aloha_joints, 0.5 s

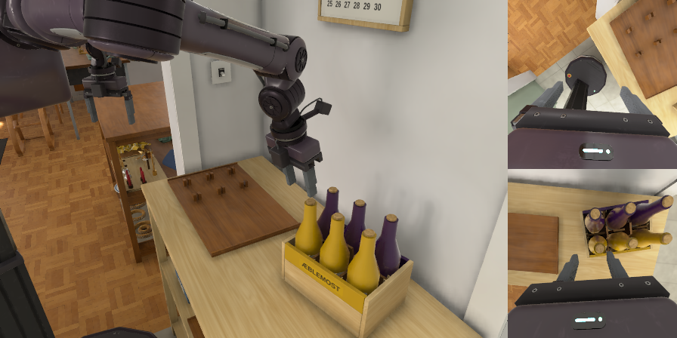R joints 66 99 -84 108 -58 -8 110, 390 -504 267, 25 -6 -97, -20 -98 1, 53. L joints 130 19 -137 137 -43 6 -136, 305 108 303, 0 0 -100, 49 -87 0, 110. Torso joints 911. Base. Camera -168 -887 660, 65 60 -47, 67 -74 -3
[2.261, 0.329, -2.396, 2.385, -0.744, 0.104, -2.375, 1.00, 1.150, 1.720, -1.472, 1.892, -1.007, -0.143, 1.922, 0.48, 0.911, 0.000, 0.000, 0.000]

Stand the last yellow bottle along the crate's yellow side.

[2.254, 0.324, -2.398, 2.379, -0.743, 0.101, -2.377, 1.00, 1.271, 1.851, -1.561, 2.225, -1.077, -0.243, 2.096, 0.48, 0.913, 0.000, 0.000, 0.000]
